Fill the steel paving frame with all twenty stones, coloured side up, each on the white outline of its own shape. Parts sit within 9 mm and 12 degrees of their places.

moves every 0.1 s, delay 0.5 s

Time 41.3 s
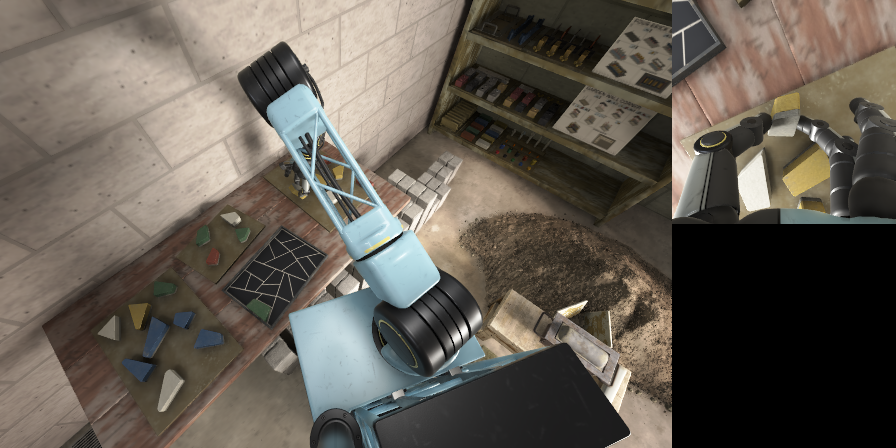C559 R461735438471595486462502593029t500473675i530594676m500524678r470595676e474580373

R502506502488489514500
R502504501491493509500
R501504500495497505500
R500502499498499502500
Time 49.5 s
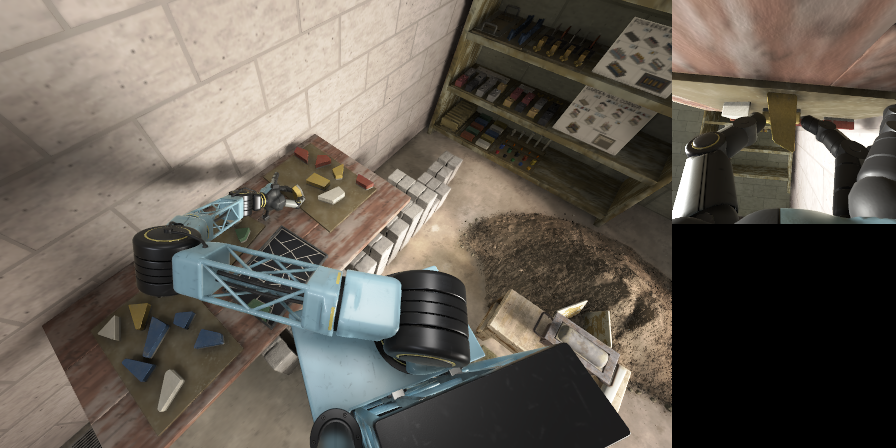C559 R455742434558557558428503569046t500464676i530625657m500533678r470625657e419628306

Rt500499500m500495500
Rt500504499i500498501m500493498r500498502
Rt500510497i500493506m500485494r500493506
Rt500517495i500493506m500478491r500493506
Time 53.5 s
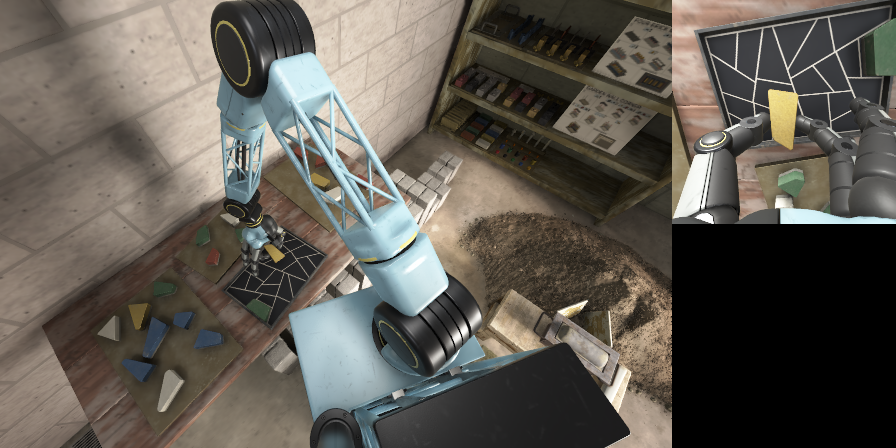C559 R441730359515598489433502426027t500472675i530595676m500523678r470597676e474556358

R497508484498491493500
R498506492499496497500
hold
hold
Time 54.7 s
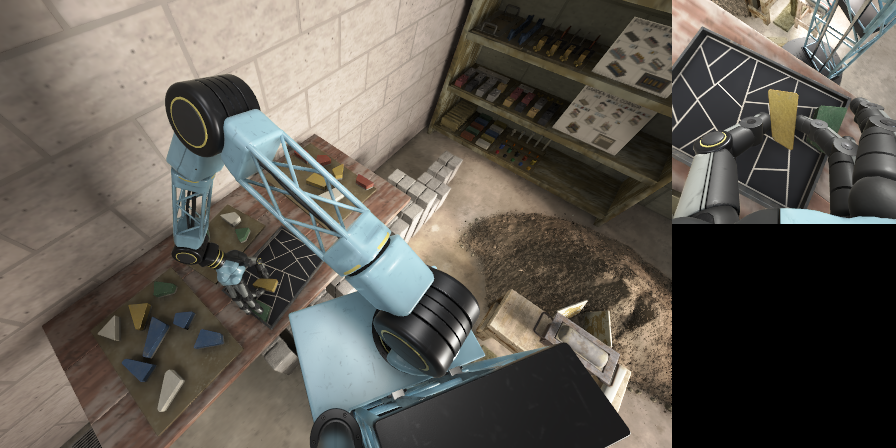C559 R436736332556582490482500402027t500472675i530595676m500523678r470597676e450578350

Ri500509494r500509494
Ri500509494r500509494
Ri500509494r500505496
Ri500508494r500503497
hold
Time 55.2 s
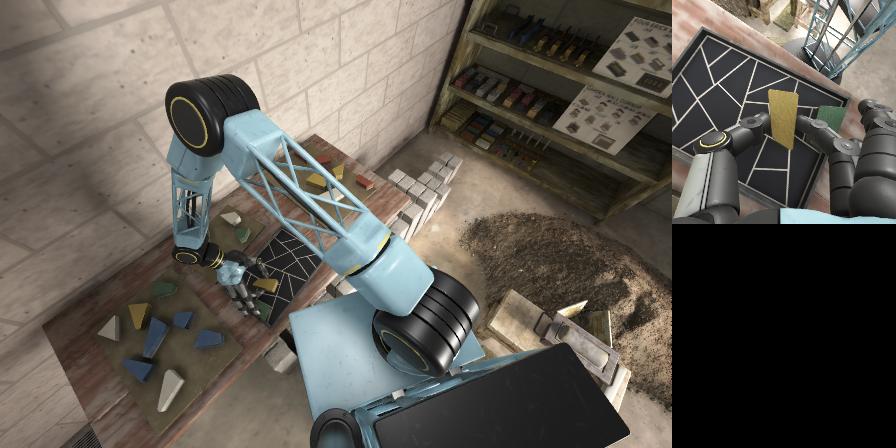C559 R435736332556582490482500402027t500472675i530604671m500523678r470607671e450578350

hold
R499501500500497502500
R498502500501495503500
R498504500501496503500
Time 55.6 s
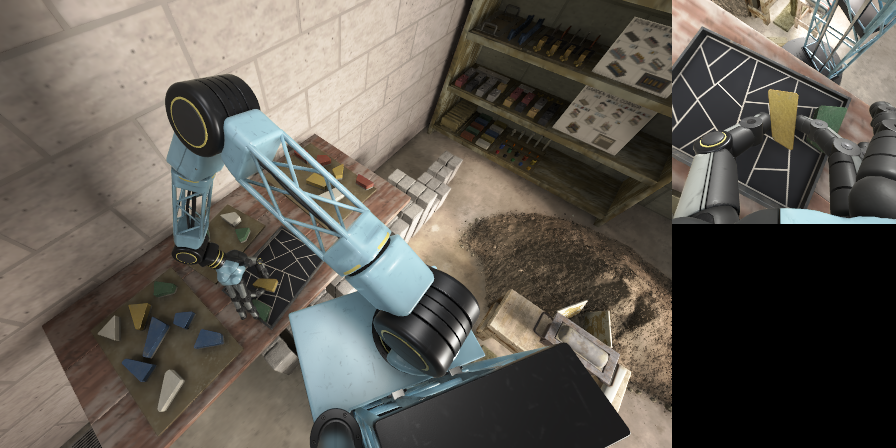C559 R435736332556582490482500402027t500472675i530615664m500523678r470618663e450578350

R499507500500498502500
R500511501498499501500
R500513501496500500500
R500514500495500500500
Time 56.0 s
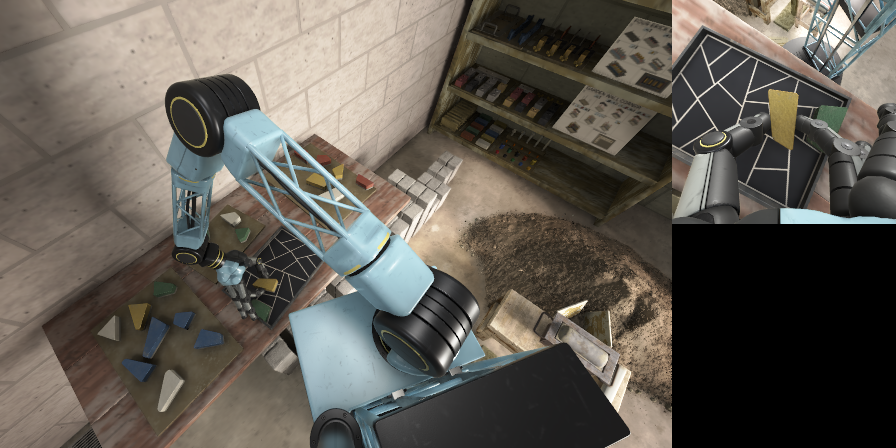C559 R435736332556583491484500401027t500472675i530620660m500523678r470614666e450578350

R500513501494500501500
R501510501495500501500
R500507501496500500500
R500504500
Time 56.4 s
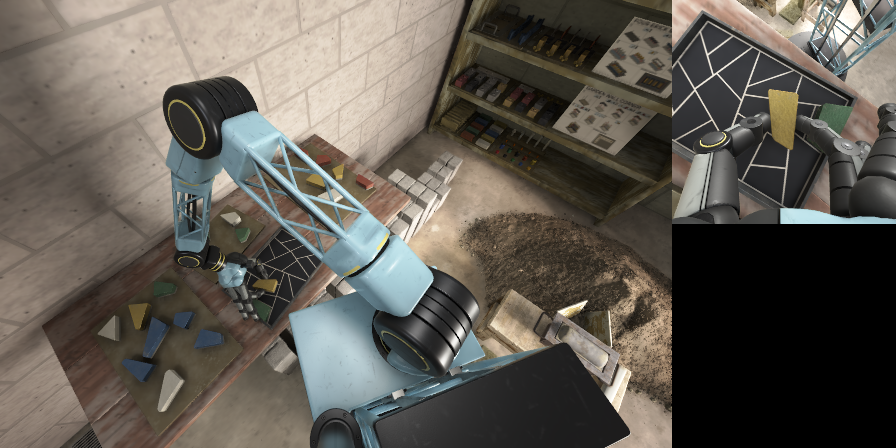C559 R435739333553584493488500401027t500472675i530620660m500523678r470614666e449579350

R500502500499500500500
hold
R501500500
hold
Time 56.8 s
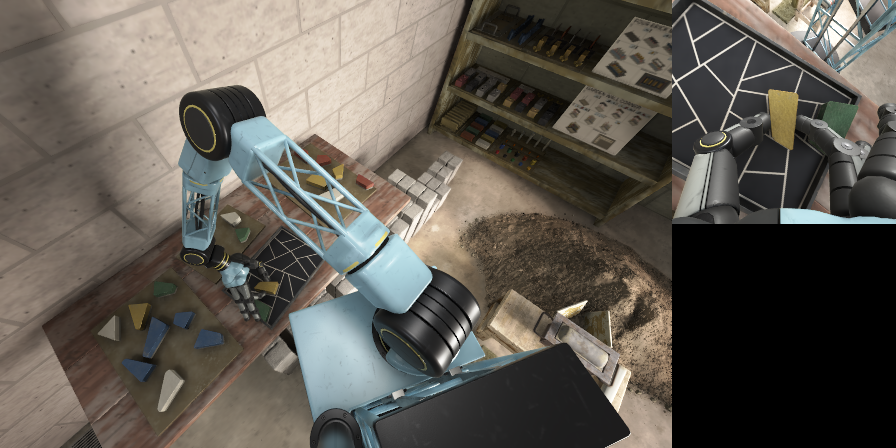C559 R435745333553584486488491401027t500472675i530620660m500523678r470614666e451586355

hold
Rt500511497i500502499m500483494r500503498
Rt500504499i500501500m500494498r500501499
Rt500499500i500499500m500501500r500501500
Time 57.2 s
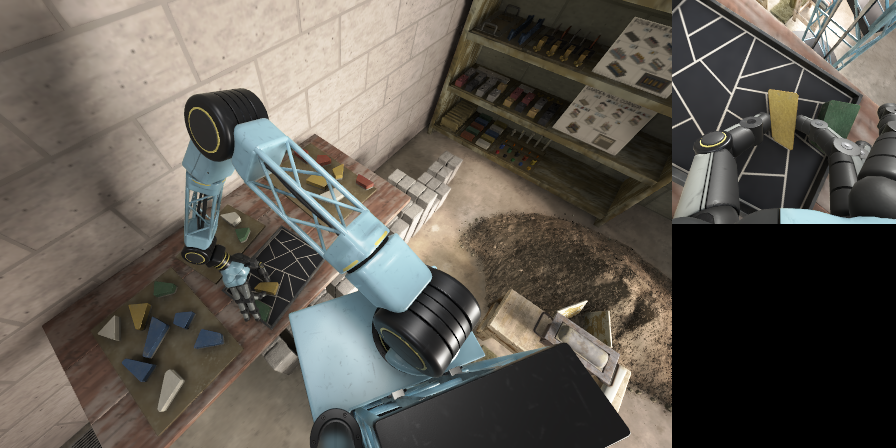C559 R434746333553583484488489401027t500472675i530620660m500523678r470614666e451588357

Ri500498501
Rt500499500r500501499
Rt500499500m500500499r500499501
Rt500497500m500502500r500497502
Rt500496500m500503500r500498501
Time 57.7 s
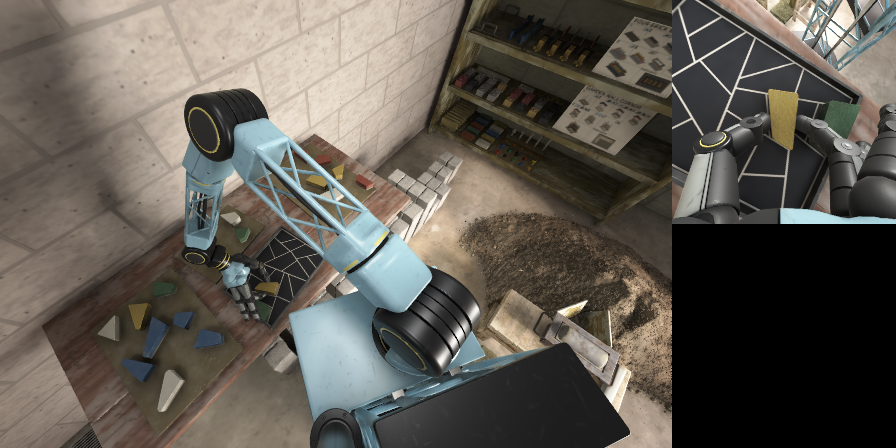C559 R435747333553583484488489401028t500472676i530622659m500523678r470614666e451588357

Rr500501500
R500500500t500499500i500502499m500503500r500506496
Ri500503498r500508494
Ri500503498r500508493
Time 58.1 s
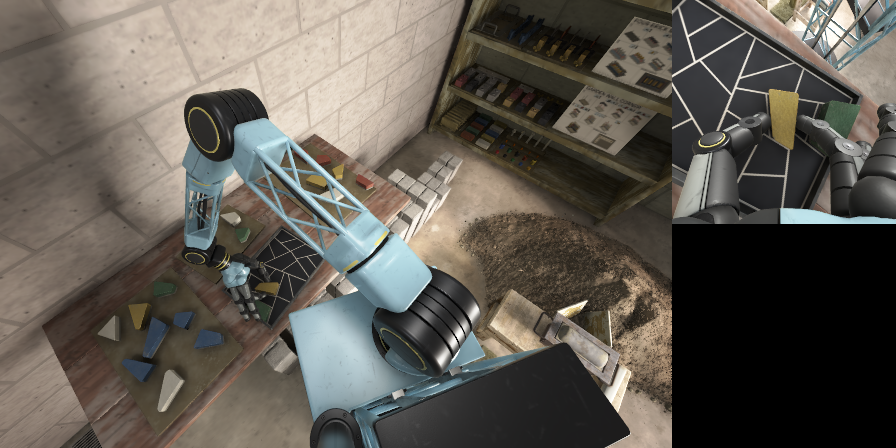C559 R435747333553583484488489401032t500470676i530620660m500526678r470614666e451588357

Rr500506495
Ri500501499r500505496
Rr500505496
R500498500t500499500i500501499m500502500r500504496
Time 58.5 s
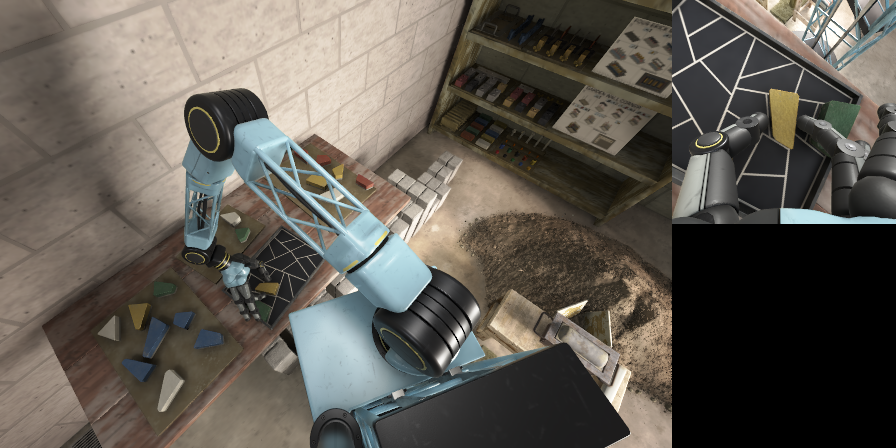C559 R435746333553583484488489401038t500467676i530621660m500529678r470614666e451588357

R500490500t500495500m500506500
R499479501500501500500t500492500m500509500r500503497
R494468505500505502500t500489500m500511500r500505496
R486463512501509504500t500491500r500503497
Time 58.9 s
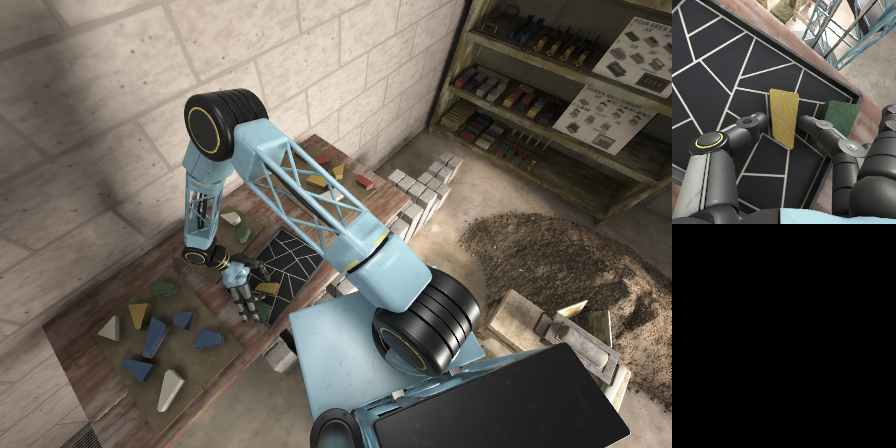C559 R435747333553583484488489401039t500467676i530624658m500530678r470621660e451588357

R474469523502515507500m500505500r500503497
R463480531503520509500r500501499
R456490536504522509500
R453497538505523509500
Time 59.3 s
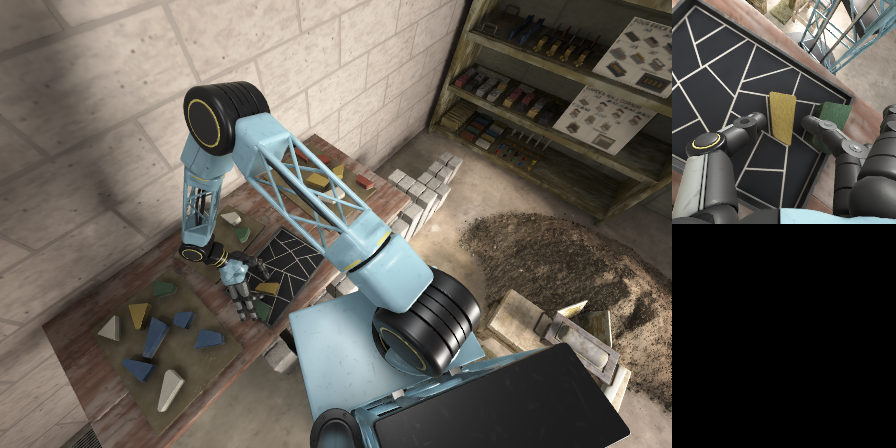C559 R434740333553583484487489401051t500462676i530625657m500537678r470621660e453584356

R452500538506523510500
R453501538507523509500
R453501538508523509500
R452501537509522508500
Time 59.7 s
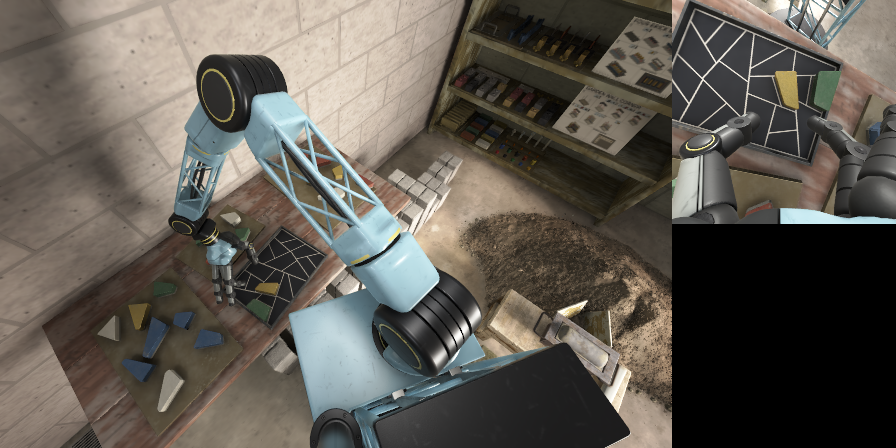C559 R421729343538589476465490407064t500455676i530625657m500543678r470625657e461574360

R452501537510522507500
R452503536511522507500
R454507534511522506500
R458510530511521505500
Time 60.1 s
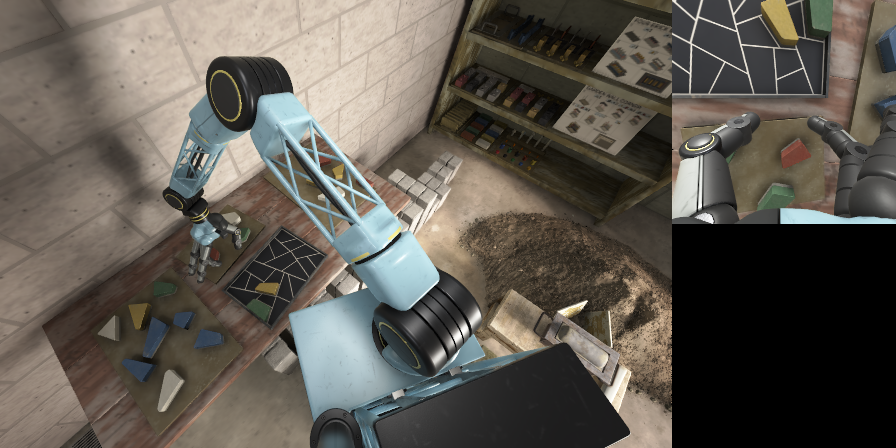C559 R400729359518595475436492423065t500455676i530625657m500543678r470625657e463577363

R467512524509517504500
R477512516508512503500
R488509510505507502500
R495506503503503501500
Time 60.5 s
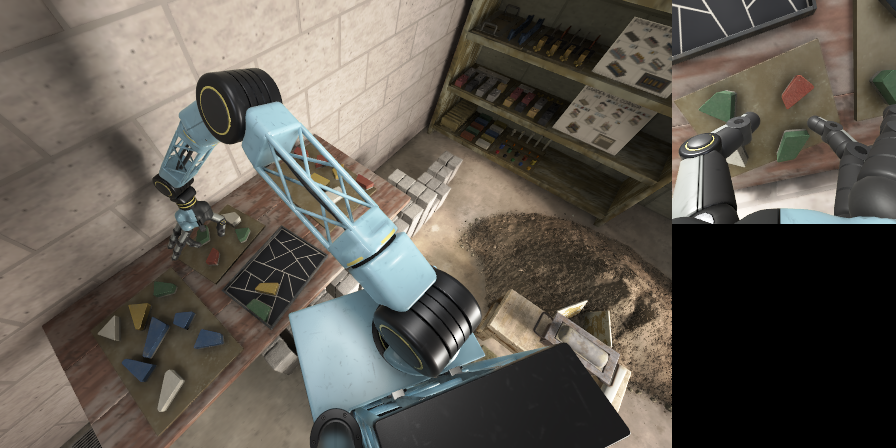C559 R379729375502599485415493447065t500455676i530625657m500543678r470625657e458581360

R498503501
hold
hold
hold
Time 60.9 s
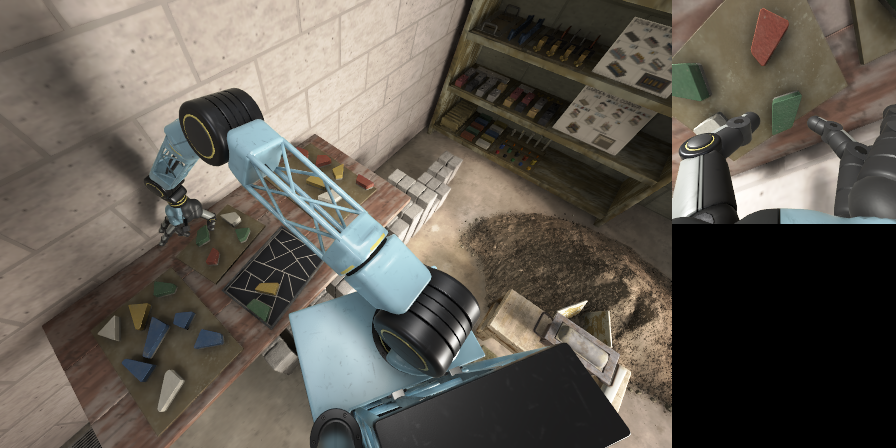C559 R366734385495600497406494468065t500455676i530625657m500543678r470625657e449588354

hold
R500506500500501500500t500503500m500497500
R500512501t500505500m500495500
R501518501500501500500t500505500m500495500
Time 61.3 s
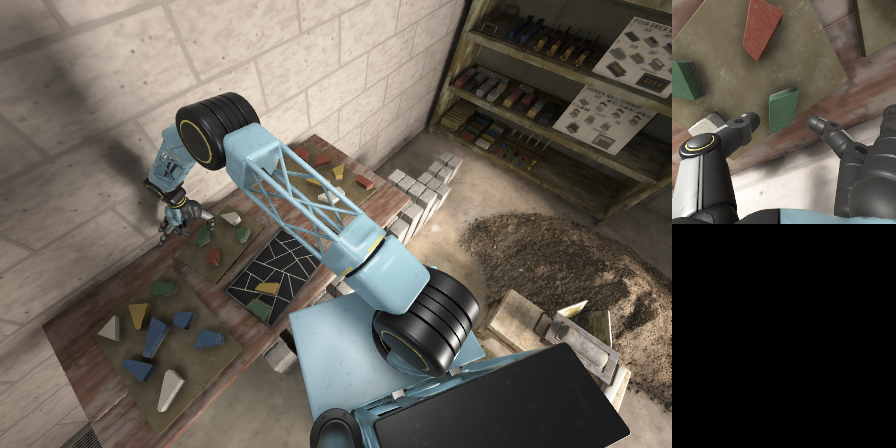C559 R365735386495600498405494469065t500455676i530625657m500543678r470625657e448589353

R501519501t500505500m500495500
R501516500t500505500m500495500
R500511500t500505500m500495500
R501507500t500505500m500495500
Rt500505500m500495500
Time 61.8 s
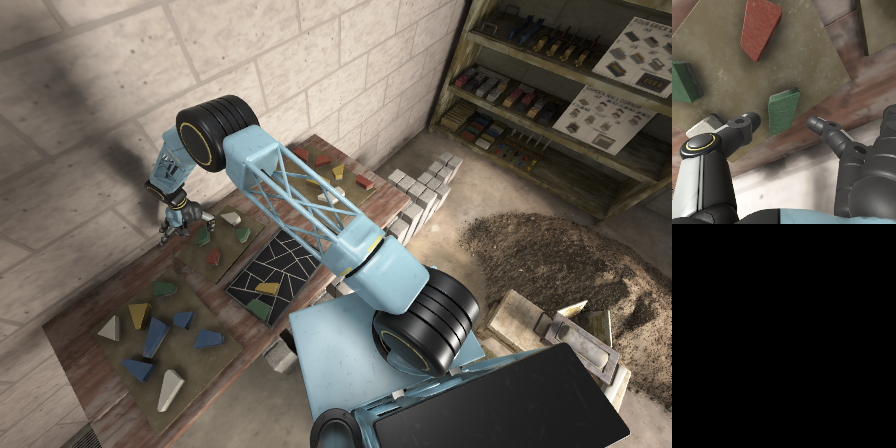C559 R365736386495600498405494470063t500456676i530625657m500542678r470625657e447591353

Rt500505500m500495500
Rt500505500m500495500
R500500500t500505500m500495500
Rt500502499m500496499
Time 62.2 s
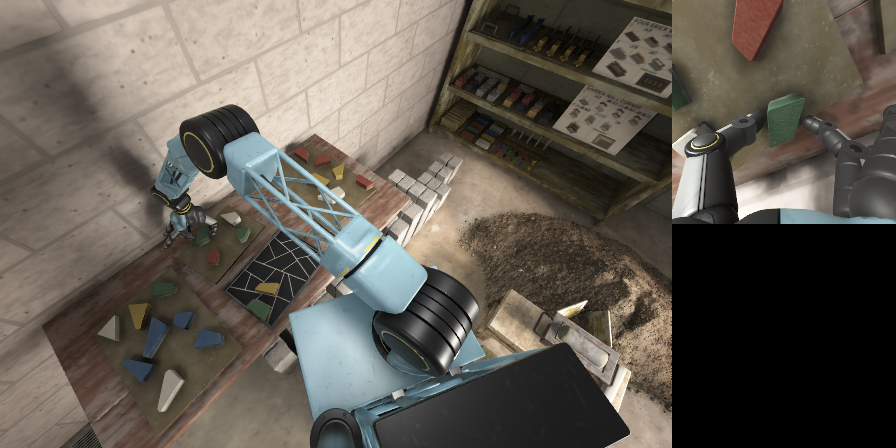C559 R365744386495600498405495470050t500462676i530625657m500535678r470625657e446596354

Rt500508498i500495504m500487496r500495504
Rt500513496i500493506m500479493r500493506
Rt500515495i500492506m500477492r500493506
Rt500516495i500492506m500476492r500492506
